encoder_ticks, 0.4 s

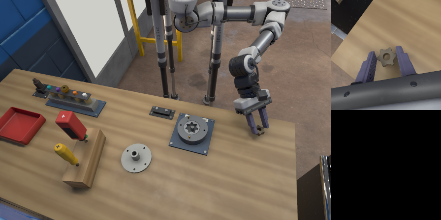R joints -100 88 89 131 130 75 -70, 667 290 42, 56 37 -74, 56 -83 1, 38. Torso joints 587. Base. Camera 1073 79 681, -57 -16 -80, -14 99 -10
914,3047,3062,3533,3529,2897,1257,38,587,0,0,2048

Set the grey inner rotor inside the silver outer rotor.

921,3093,2983,3572,3405,2858,1356,25,588,0,0,2048
